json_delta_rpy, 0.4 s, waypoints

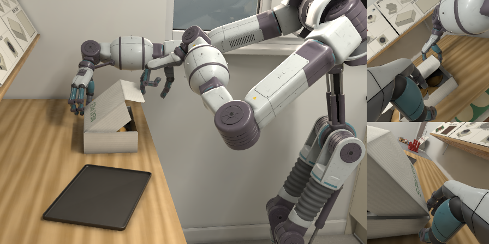R 902 -76 927, -7 20 -98, 32 93 17, 43, tips 22 26 153, 31 89 155, 6 90 154. L 623 -24 1032, 13 2 -99, -99 -1 -13, 32, tips 21 -26 153, 20 -101 155, 9 -54 93. Base. Camera 567 1588 1507, -4 -94 -34, -100 1 6

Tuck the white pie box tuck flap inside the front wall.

{"right": {"position": {"x": -1.6, "y": -0.8, "z": -0.7}, "rotation": {"roll": 0.0, "pitch": 0.0, "yaw": 0.6}, "grip": 0.35, "thumb": {"thumb_x": -0.1, "thumb_y": -0.2, "thumb_z": 0.0}, "index": {"index_x": 0.9, "index_y": -3.5, "index_z": -0.4}, "middle": {"middle_x": -0.1, "middle_y": 0.4, "middle_z": 0.1}}, "left": {"position": {"x": 2.6, "y": 0.4, "z": -0.3}, "rotation": {"roll": 0.0, "pitch": 0.4, "yaw": 0.0}, "grip": 0.26, "thumb": {"thumb_x": 0.1, "thumb_y": 0.2, "thumb_z": 0.0}, "index": {"index_x": -0.1, "index_y": 2.1, "index_z": 0.0}, "middle": {"middle_x": 0.0, "middle_y": 0.0, "middle_z": 0.1}}, "base": {"forward": -0.1, "left": -0.1, "turn_left": 0.0}}
